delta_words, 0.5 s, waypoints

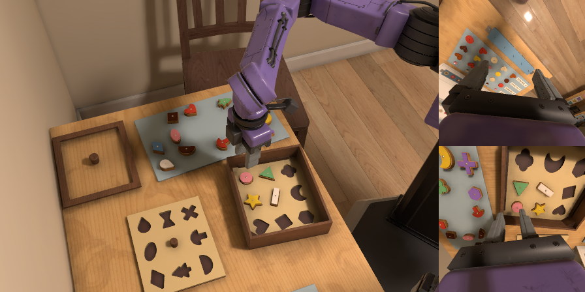R 60 808 590, 0 100 0, 49 0 -87, 32. L 319 666 187, 0 100 0, 80 0 -59, 94. Base. Camera 1694, 0 80 61, 100 0 0

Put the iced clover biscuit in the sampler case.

R left 13 down 12 away 140 ccw 5 open 7 L right 0 B500500500
